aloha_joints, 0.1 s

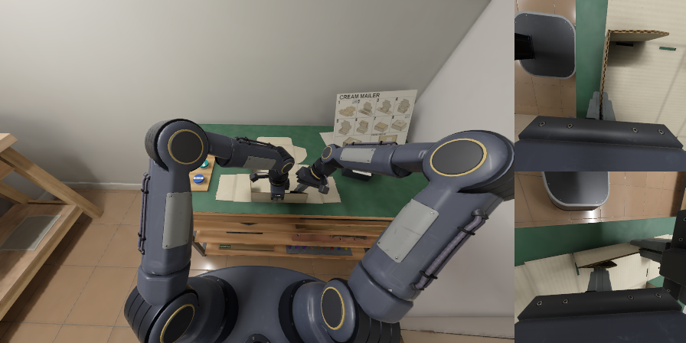R joints 8 31 8 103 0 46 -2, 459 -154 54, -1 40 -92, -1 92 40, 0. L joints -28 50 12 91 -32 56 -31, 431 -59 43, 1 0 -100, 100 1 1, 3. Torso joints 466. Base. Camera 49 1 656, 65 2 -76, 3 -100 0
[-0.483, 0.880, 0.214, 1.590, -0.553, 0.973, -0.542, 0.03, 0.147, 0.549, 0.134, 1.793, -0.009, 0.811, -0.038, 0.00, 0.466, 0.000, 0.000, 0.000]

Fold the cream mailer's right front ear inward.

[-0.479, 0.890, 0.214, 1.587, -0.551, 0.971, -0.546, 0.05, 0.092, 0.634, 0.090, 1.631, -0.075, 0.887, 0.005, 0.36, 0.466, 0.000, 0.000, 0.000]
